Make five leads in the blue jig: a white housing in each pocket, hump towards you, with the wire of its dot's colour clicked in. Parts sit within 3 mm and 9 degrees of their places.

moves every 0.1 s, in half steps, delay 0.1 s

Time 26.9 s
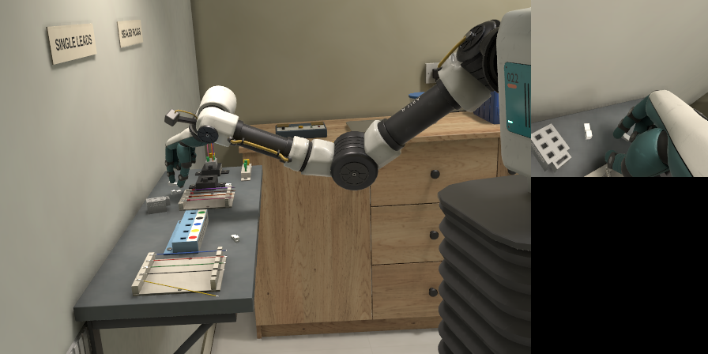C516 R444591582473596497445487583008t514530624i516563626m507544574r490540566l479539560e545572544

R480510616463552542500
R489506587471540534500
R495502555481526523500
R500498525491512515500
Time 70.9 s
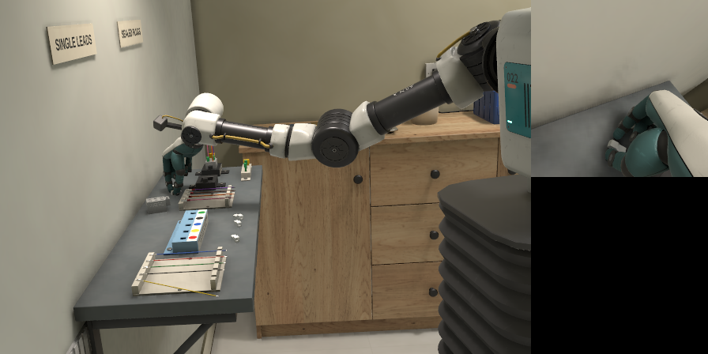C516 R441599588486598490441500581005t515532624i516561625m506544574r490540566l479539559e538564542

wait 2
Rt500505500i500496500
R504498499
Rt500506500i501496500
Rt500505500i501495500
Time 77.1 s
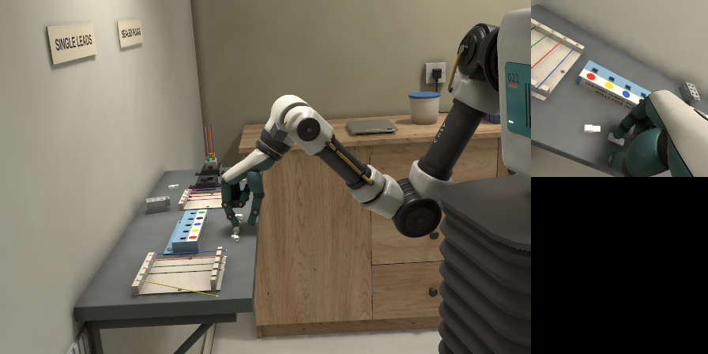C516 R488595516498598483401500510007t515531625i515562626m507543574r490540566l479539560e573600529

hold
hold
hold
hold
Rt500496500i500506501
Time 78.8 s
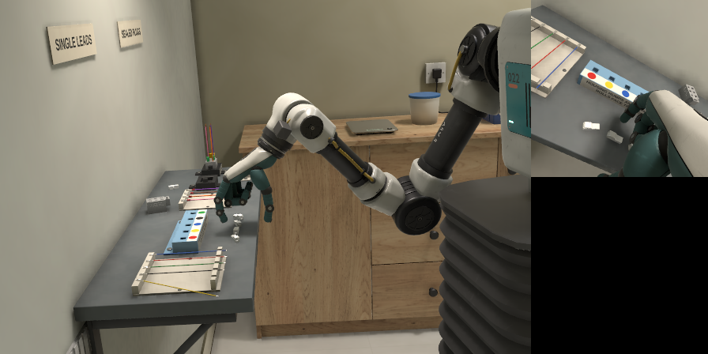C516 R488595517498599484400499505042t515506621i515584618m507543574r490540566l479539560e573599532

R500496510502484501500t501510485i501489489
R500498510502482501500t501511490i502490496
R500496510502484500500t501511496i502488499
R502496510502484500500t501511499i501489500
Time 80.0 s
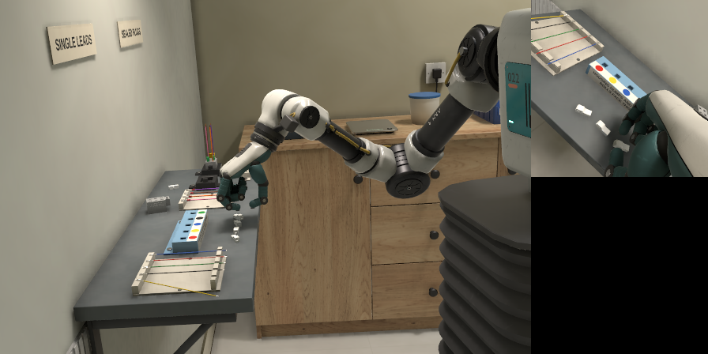C516 R487595525504599485403500474007t517530606i518561607m506543573r490540565l479539559e576587558

R499496513496490499500t500502499i500498499m500500499r500500499l500500499
R499496513493490498500t501501501i500502501m500500502r500500501l500500501
R501496512493492498500r500500501l500500501
R501498512493494498500t500500501
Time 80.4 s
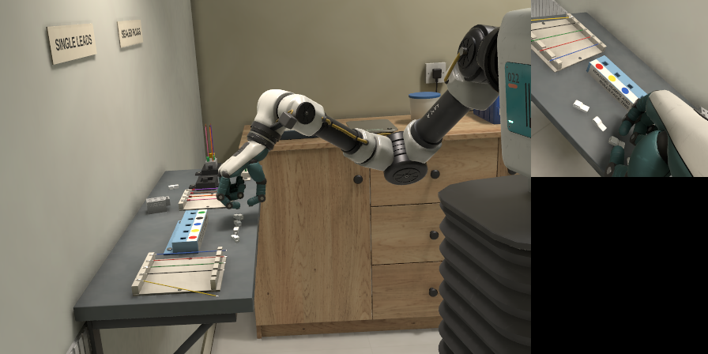C516 R487595527506598481405500468006t518531606i518562608m506543574r490540565l479539559e577581565

R501500512493496498500
R499502511496496499500
R496504507496498499500
R495506503
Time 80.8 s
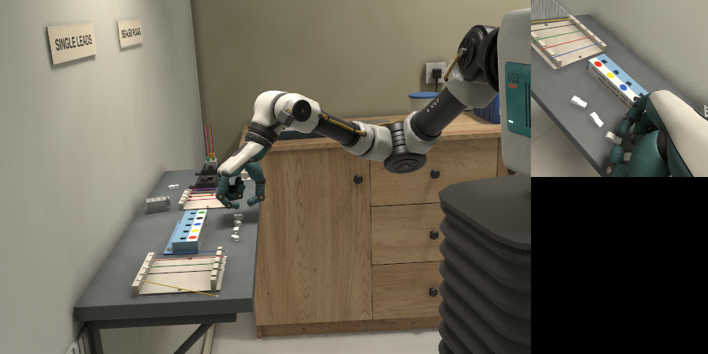C516 R486596530508597478406500465007t518531607i518563608m506543574r490540566l479539559e577578569

R494506500
R496504499
R498502499
hold
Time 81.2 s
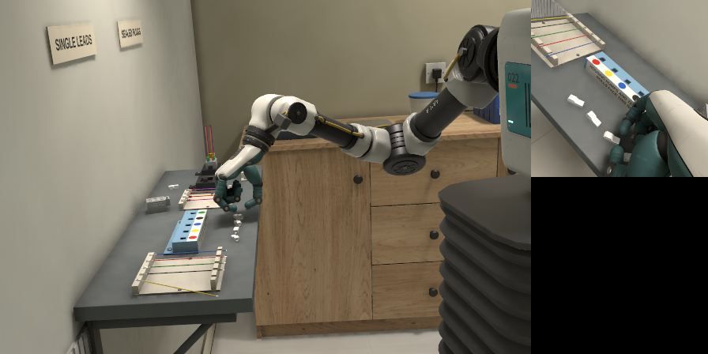C516 R485597530508597477406500466007t518531607i518563608m506543574r490540566l479539559e577579568

R501498498
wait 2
R499502496
R495508495
R490516494
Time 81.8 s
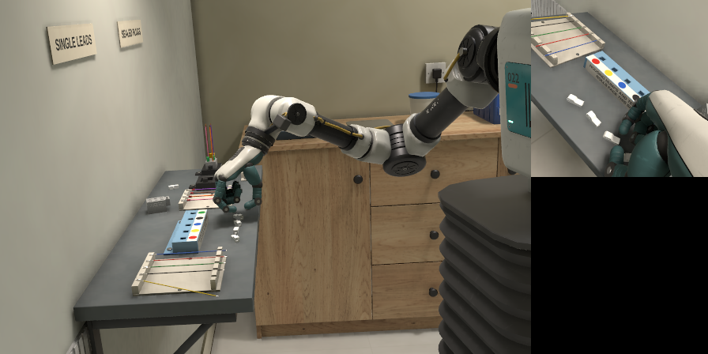C516 R485598530508597477406500466007t518531607i518563608m506543574r490540566l479539559e576580566

R488522493
R490522494
R495520495
R500512498
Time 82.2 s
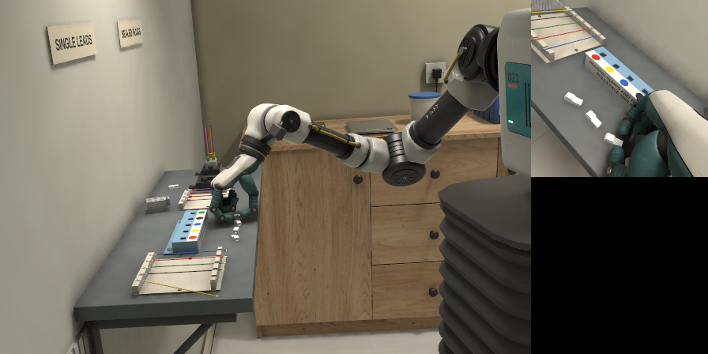C516 R482603529508597477406500466007t518531607i518563608m506543574r490540566l479539559e575584562

R502506500
R502502500
hold
hold
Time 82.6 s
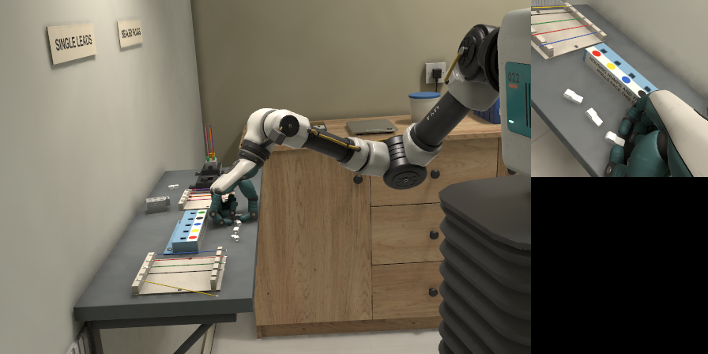C516 R482604529508597477406500466006t518531606i518563608m506543574r490540566l479539559e575585561

Rt500505500i500495500
hold
Ri500495500
Ri501495500
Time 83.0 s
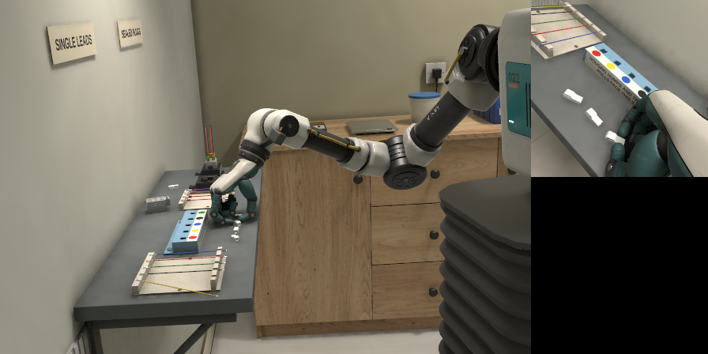C516 R482604529508597477406500466000t518535606i518558608m506543574r490540566l479539559e575585561

hold
R504500499t500498500i500499500
Rt500500499i500498499m500500498r500500498l500500498
Rt500502498i500497498m500500497r500500497l501500497
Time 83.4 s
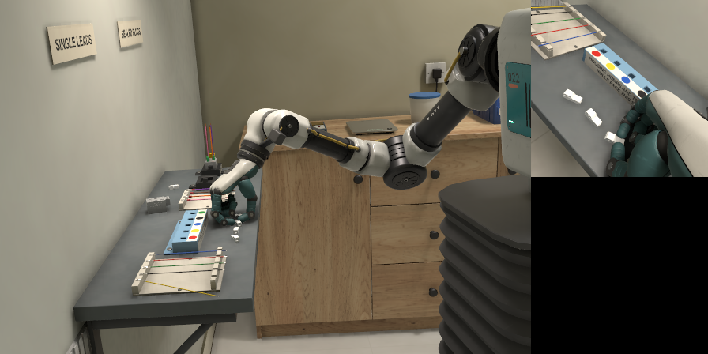C516 R482604529508597477406500466000t518535606i519556607m506543574r490540565l478539559e575585561

Ri500498498m500500497r500500497
Rt500504499i501496499m500500497r500500497l501501497
R502496500m500500497r500500497
R501492498m500500497r500500497l500500498
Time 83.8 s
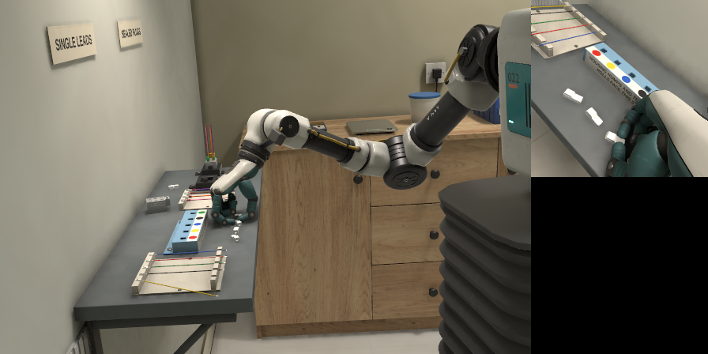C516 R482604529508597477406500466000t518535605i519556607m506543570r490540561l479540555e575585561

R500484498503494505500t500504499m500500497r500500497l500500498
R495472497507484513500t500503499i500497498m500500497l500500498
R487464497513472526500t500502500i500498499r500501499l500501499
R481460497518458541500m500501499r500502500
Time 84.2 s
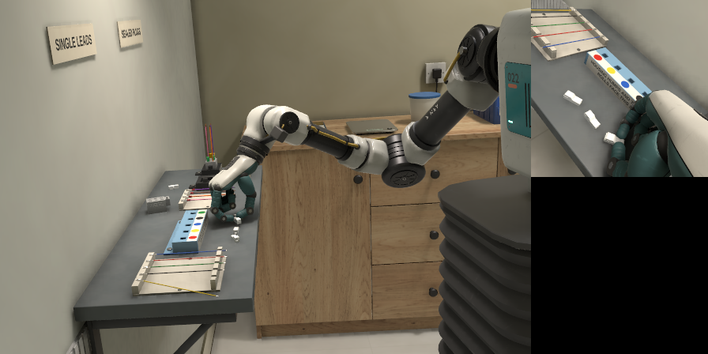C516 R480600529502598482410494456000t518536606i519556608m506543566r490540559l479540553e574583562

R474464496526446553500m500501501l500500501
R471466499531440560500r500501501
R469472499536440563500t500503498i500497498
R467474502539442565500t501503498m500500499r499500500
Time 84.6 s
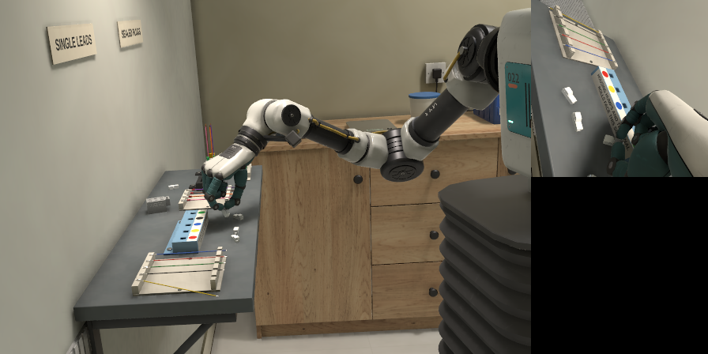C516 R473594530468595496440477424000t518536606i519556608m506544567r490542559l478540554e575581565

R468476504542446568500t501504498i501496498m500500498r499500498l500501499
R468478504542450570500m500500498r500501498l500501498
R468486506542456568500m500500498r500501498
R467494508540462560500t500505498m500501498r500501498l500501498
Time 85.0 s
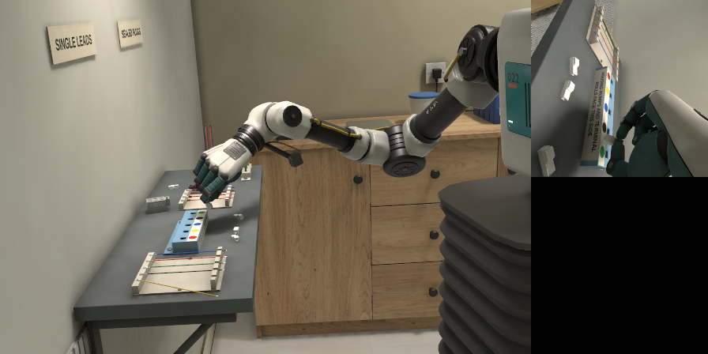C516 R465590531429570502480483403000t518536606i519555608m506544565r490542558l478541552e577579568

R470500505531474548500i500495498
R478504501520484532500t500504498i500497498l501500500
R486506501511492518500t500502499i500498499m500499502r500499501l501499502
R494504500m500499503r500499503
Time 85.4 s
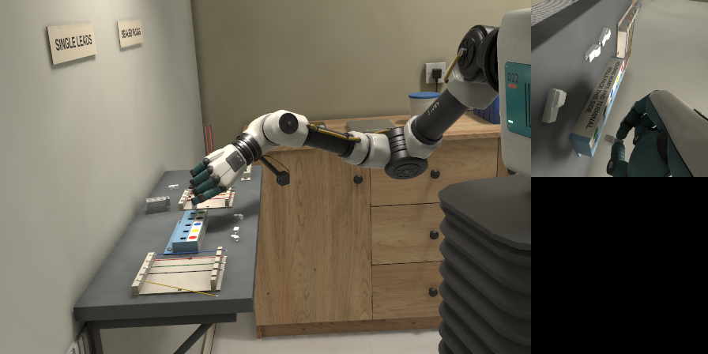C516 R459590532414551502496496400000t518536606i519556608m506545564r490543557l478541552e577581566

Rm500499503l501499502
R501498498m500500502
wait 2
R501500498501500496500
R501502498502500491500
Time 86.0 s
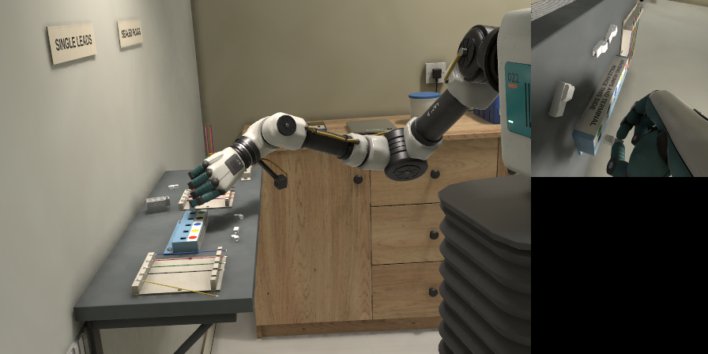C516 R459591532413550501496496400000t518536606i519556608m506544567r490542559l479540554e577581565

R502502500
R502502500t501503499m500500501r500499501l500500501
R502502500
R501502498
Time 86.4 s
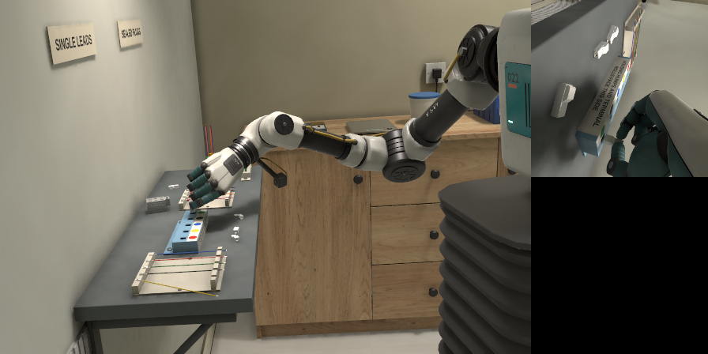C516 R459592532415553502496497400000t518536606i519556608m507544567r490541560l479540554e576582565

hold
R501500496
R501502498
R503504497
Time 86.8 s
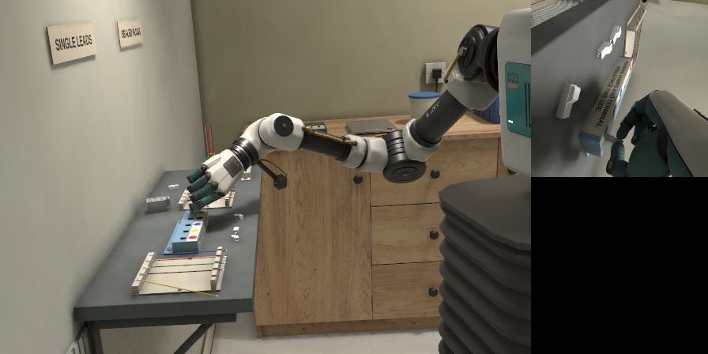C516 R459593532415553502496497400000t518536607i519556608m507544568r490541560l478540555e576582564

R503504497
R503504497
hold
hold
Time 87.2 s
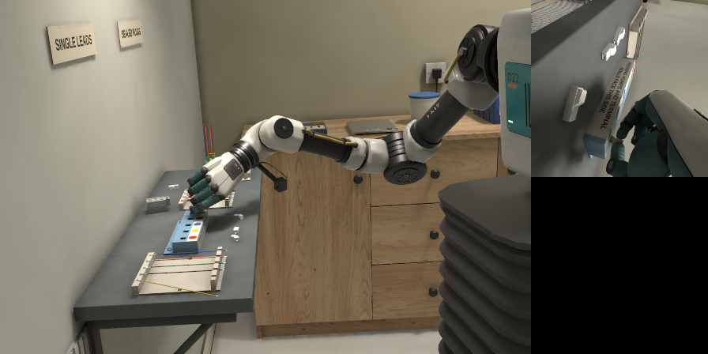C516 R459595532415553502496497400000t518536607i519556608m507544568r490541560l478540555e576583564

hold
Rt500501499i500499499
R504496499t499500500i500499500
R504494499t500498500i500502500
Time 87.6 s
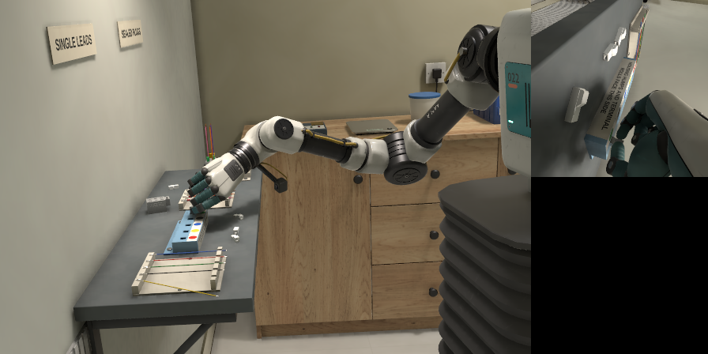C516 R459595532415553502496497400000t518536606i519556608m507544568r490541560l478540555e576583564

R504492499t500495502i499505500
R508490498500500498500t500496500i499507500m500500501r500500501l500500501
R512488497499502496500m500499503r500500502l500500502
R520486499494506485500m500499504r500499503
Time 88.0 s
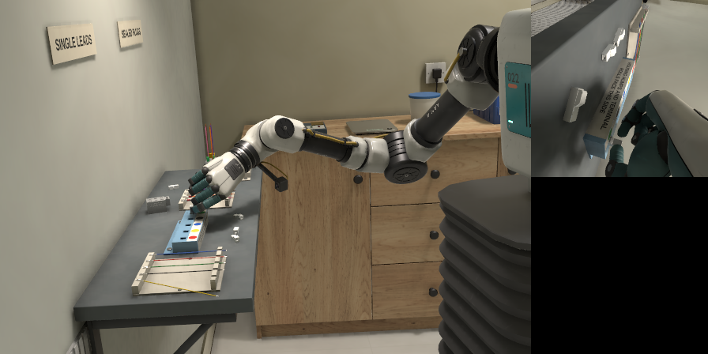C516 R460594532416554502496497400006t518532607i518561608m507544568r490541561l478540555e577582565

R527486501487510472500m500500505r500499503l500500502
R535488508476518452500m500500502r500500502
R538496511468528438500m500500502r500500502l500500502
R541502515465536426500i500499499r500500502
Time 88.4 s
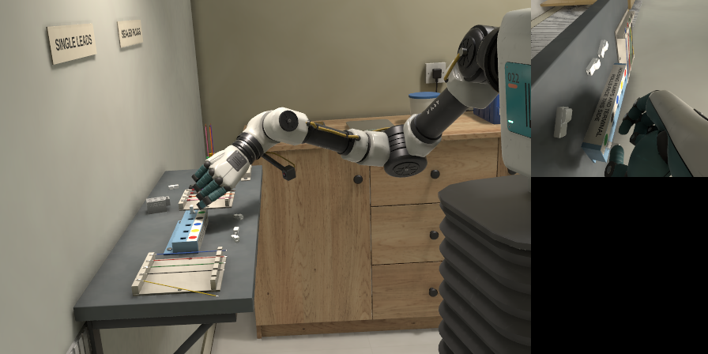C516 R466593533431572501485488402007t518532606i518563608m507543573r490540564l478540557e576578569

R541506517466540422500
R542506518466546422500l501499501
R544506520469550423500
R542506520474548428500
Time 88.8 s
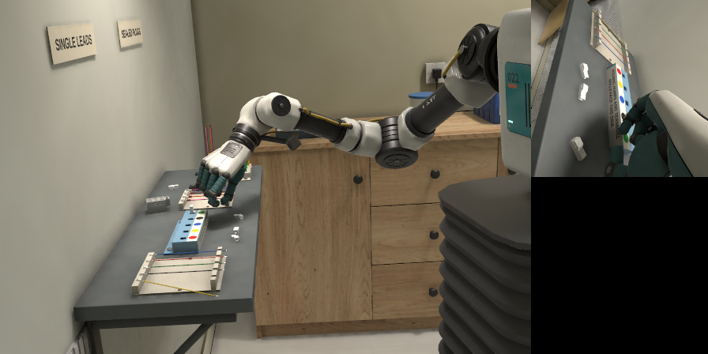C516 R475596537476597494450483415006t518531606i518562608m507543574r490540566l478540559e573574570

R537504517481544439500
R528502512486534454500
R518500506492522469500
R511498501496510484500
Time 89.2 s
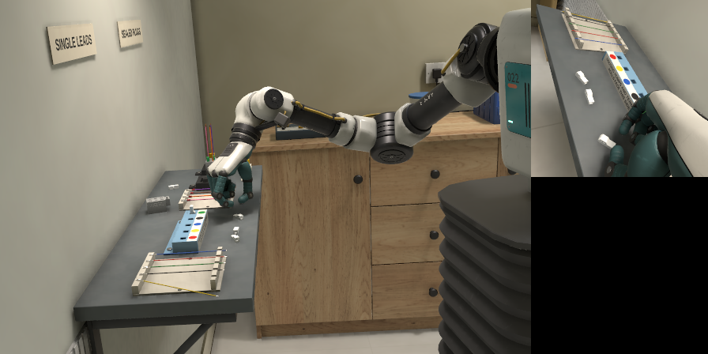C516 R483598540511598483425497434006t518531606i518562608m507543574r490540566l479539559e571572571

R506498499499504494500
hold
hold
R499502496
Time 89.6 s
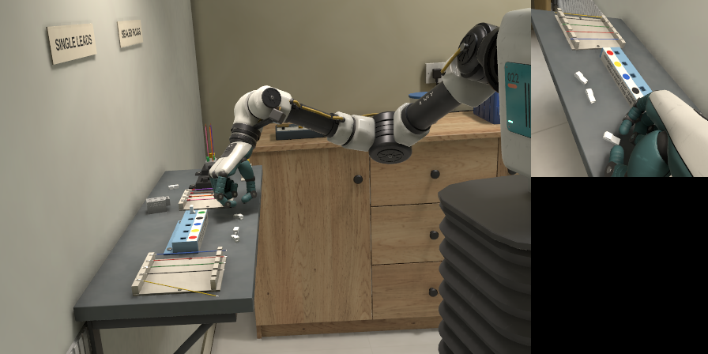C516 R484598540515597482423500436006t518531606i518562608m507543574r490540566l479539559e571572571

R496506493
R493514489
R491520490
R494524491
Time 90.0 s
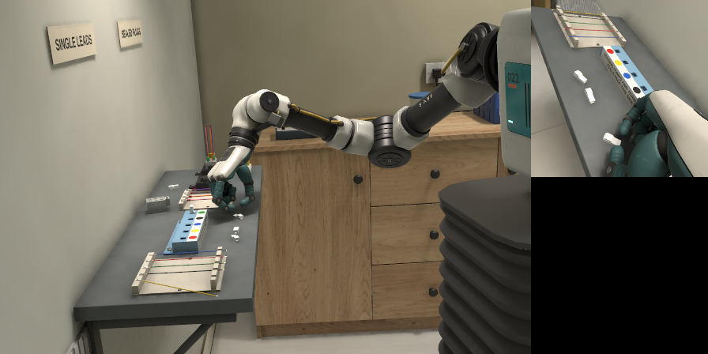C516 R482601539515597482423500436006t518531606i518562608m507543574r490540566l479539559e569575567

R497520497500500500500
R501512498
R502506500
hold
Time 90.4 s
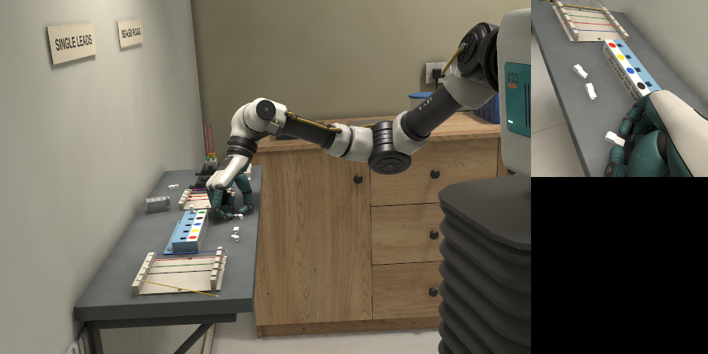C516 R482604538515597481423500436006t518532606i518562608m507543574r490540566l479539559e569577566

R501500498
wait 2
Rt499505500i500496500
hold
Ri501495500
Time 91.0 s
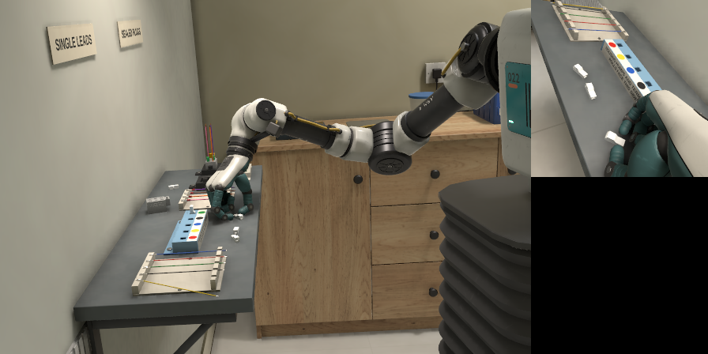C516 R482604538515597482423500436003t518534606i518560607m507543574r490540566l479539559e569577565

Ri501496500
Ri500496501
Rt500498500i500499500
Rt501501498i500498498m500500498r500501498l500500498
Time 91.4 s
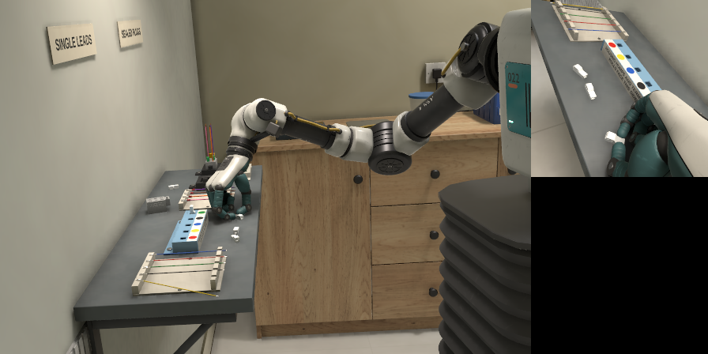C516 R482604538515597481423500436000t517536606i519556608m507543574r490540566l479539559e569577565

Rt501502498i501498498m500500497r500500497
Rt501504499i501496499m500500497r500500497l501500497
Rm500500497r500500497
R504496499m500500497r500500497l501501498
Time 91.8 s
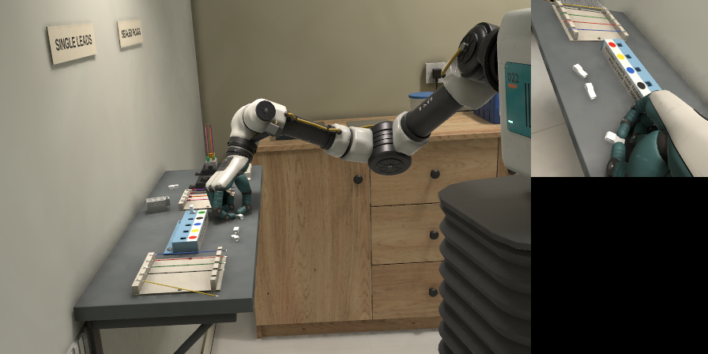C516 R482604538515597481423500436000t518536605i519556607m507543571r490540563l479539557e569577565

R503492497t500504499m500500497r500500497l500500498
R499482496502494508500t500505498i500496498m500500497r500500497l500500498
R491468490507486519500t500504499i500496498m500500497l500500498
R481460482514474538500t500502500i500498499m500501498r500501498l500501498
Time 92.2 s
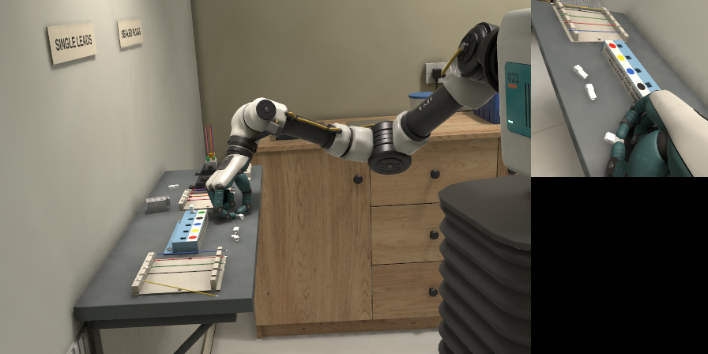C516 R481603538513598483425498434000t518536606i519556608m507543567r490540559l479540554e569576566

R470456472518462555500t500502499r499502499l500501499
R467460465524454570500m500501501r499501501l500500501
R464462462530450577500i500497499m500500502
R463468460532452581500t500503498m500500501
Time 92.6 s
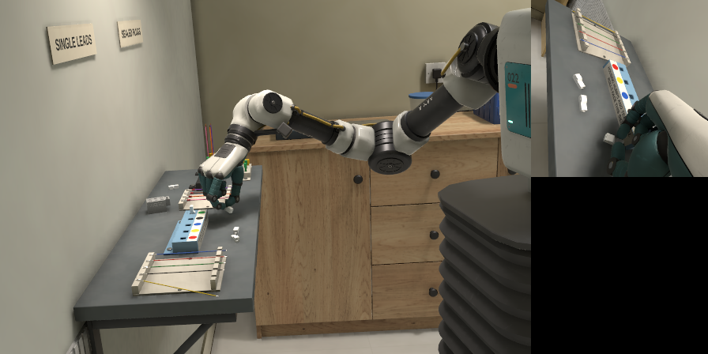C516 R474595533477597495449483416000t518536606i519556608m507544566r490541559l478540553e570578565

R463472460535454582500i501496498r500501499l500501500
R464480464534460580500t501504498m500500499l500501499
R466490469533468576500t501505498m500501498r500501498l500501498
R469498477528476561500i501496497m500501497r500501498
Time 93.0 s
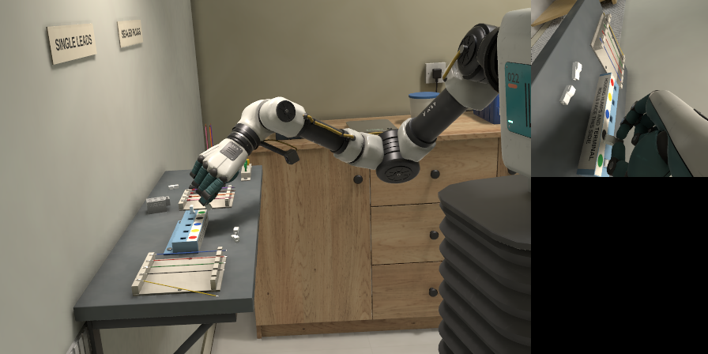C516 R464590526430571501485487402000t518536606i519556608m507544566r490542559l478541553e574584561

R477506483521486542500t500504498
R485506491512492524500t500503499i500497498m500499500l501500500
R493506496t500502499i500497499m500499502r500499501l501499501
R498502499m500499503r500499502l501499502
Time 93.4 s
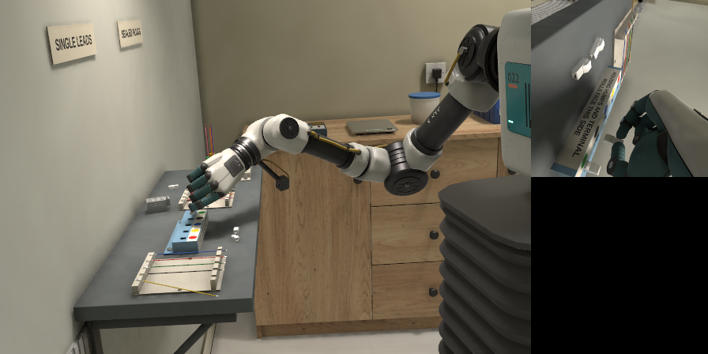C516 R459590524413550501497497400000t518536606i519556608m507544564r490543557l478541552e575587557

Rm500500503r500499502
hold
hold
R501498498500504506500
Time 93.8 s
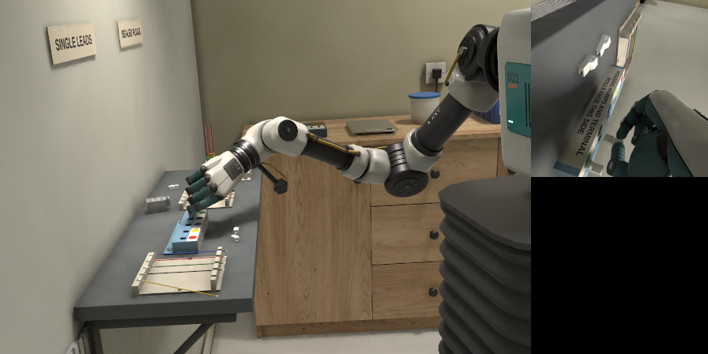C516 R459591524413550501497497400000t518536606i519555608m507544567r490541559l479540554e575588557

R501500498499508513500
R504502499500510516500
R504500499500508515500
R503500497500504510500
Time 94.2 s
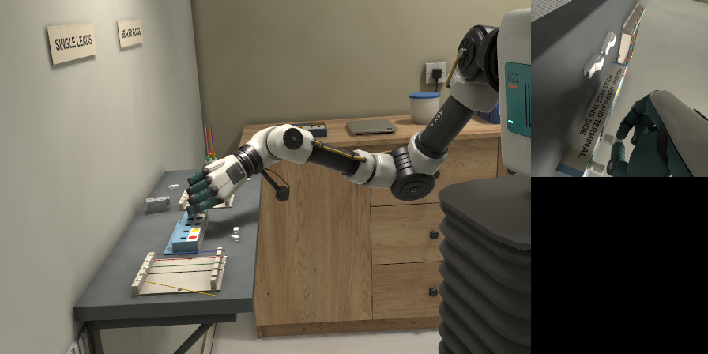C516 R459591524409542506492496400000t518536606i519555608m507544567r490541559l479540554e579590556

R503502497
R501502498
R500502498
R500500498
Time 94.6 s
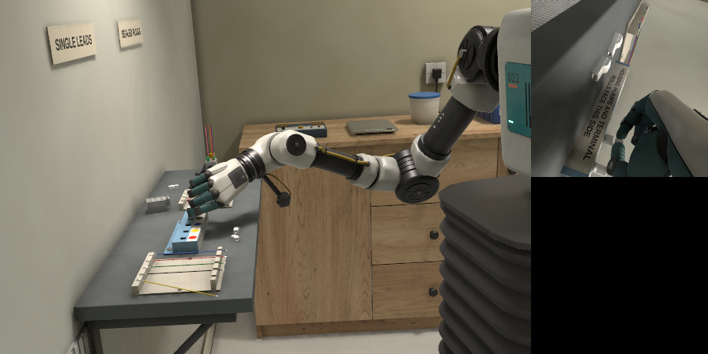C516 R458592524409540507491496400000t518536606i519555608m507544567r490541559l479540554e580591555

R501500498
R504502499
R504504499
R502504500
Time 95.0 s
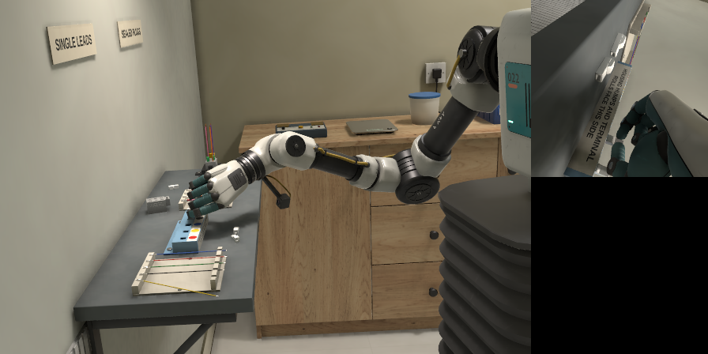C516 R459593524409540507491496400000t518536606i519555608m507544567r490541559l479540554e580591555

R501504498
hold
hold
hold
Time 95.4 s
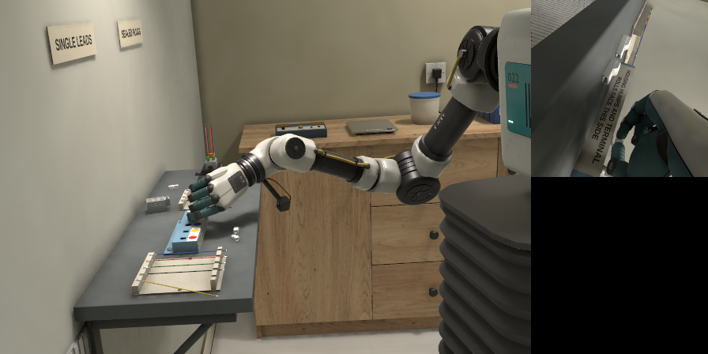C516 R458594524409540507491496400000t518536606i519555608m507544567r490541559l479540554e580591554

Rt500502499i500498499r500500501l500500501
R503494497t500501500i500499500
R506494499t500499500i500501500r500500499l500500499
R506494499t500496500i500503500r500500499l500500499
R508492498500502498500t500494500i499506500
R514488497497502497500t500497500i499506500m500500502r500500502l501499502
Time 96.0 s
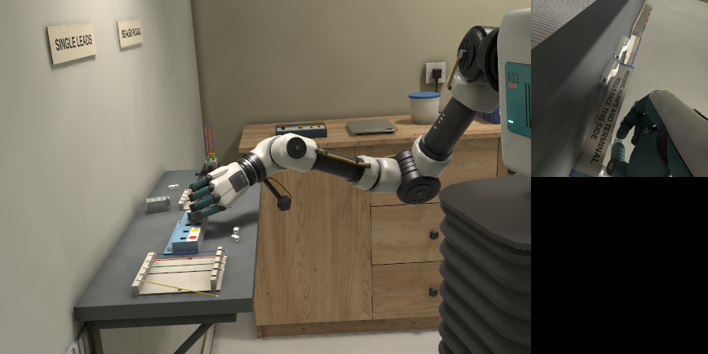C516 R459594524409540507491496400002t518533606i519557608m507544567r490541559l478540554e581591555

R523486492490508486500m500499505r500500503l501499504
R531486490481516472500m500499505r500500504
R536488487468528454500m499500504l500500503
R538494488456538441500r500500502
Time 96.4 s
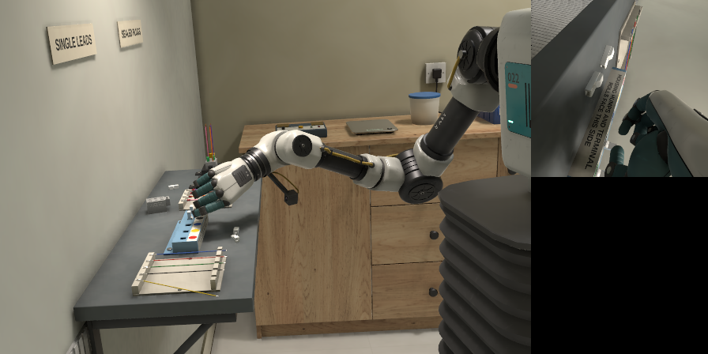C516 R464593523416553509483489402006t518531606i518563608m507543572r490541563l479539557e581592555

R538498488449550434500r500500502l500500502
R539504490446558433500m500500501
R537504491447566437500r500499501
R537504493448570441500r500499501
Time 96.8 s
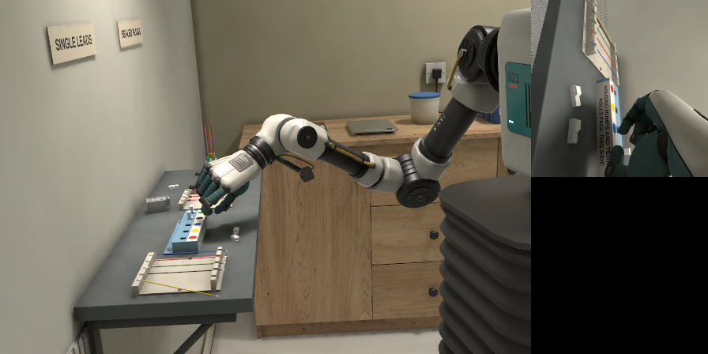C516 R472595521450586508443474422006t518531606i518563608m506543574r490541565l478539559e578593550

R538504495449574445500
R536504497453576450500
R534504498455576453500
R531504499461570460500
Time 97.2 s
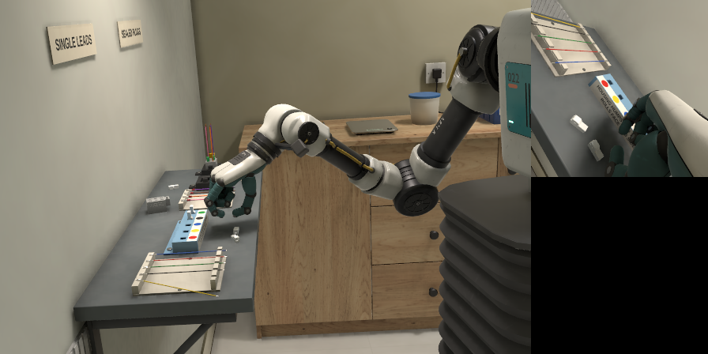C516 R481597520485599492406483469006t518531606i518563608m506543574r490540566l478539560e576596544

R524500498472554470500
R516498498483536482500
R508498498491518490500
hold
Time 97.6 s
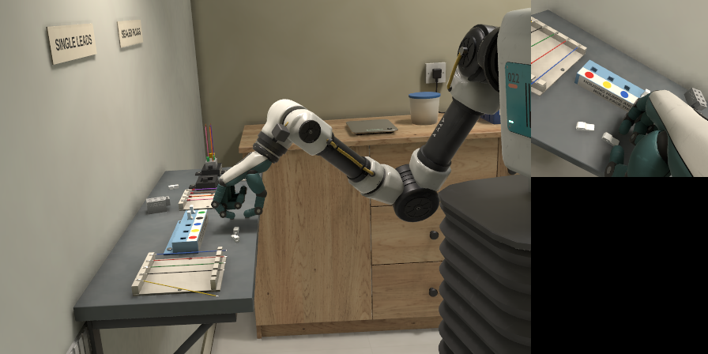C516 R485598519498597477400499504006t518531606i518563608m506543574r490540566l478539560e576597542

hold
hold
R500500498
R495506497
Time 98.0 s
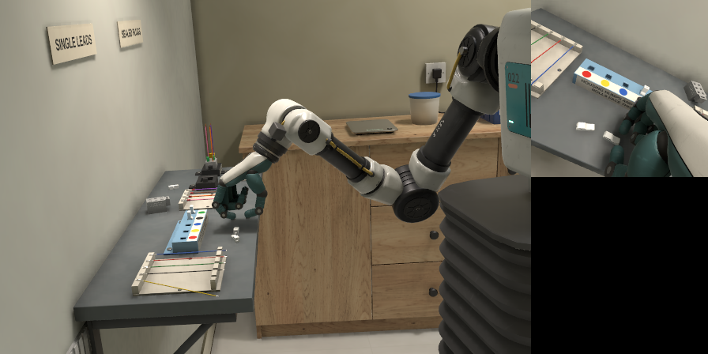C516 R485598519499597476400500505006t518531606i518563608m506543574r490540566l478539560e575597541

R489516499
R487522499
R491524498
R496520499
